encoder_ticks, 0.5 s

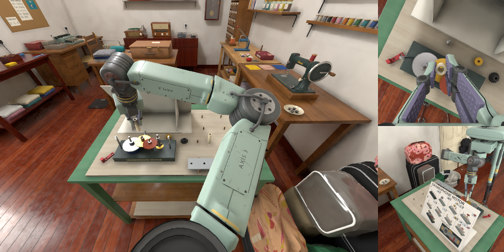R joints 45 106 -71 114 -84 88 54, 705 136 955, 33 12 -94, 31 -95 -1, 15. Torso joints 580. Camera 239 -14 1316, 73 -12 -67, -16 -99 0
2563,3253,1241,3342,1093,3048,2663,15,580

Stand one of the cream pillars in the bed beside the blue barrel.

2425,3260,1224,3297,1088,3033,2624,11,579
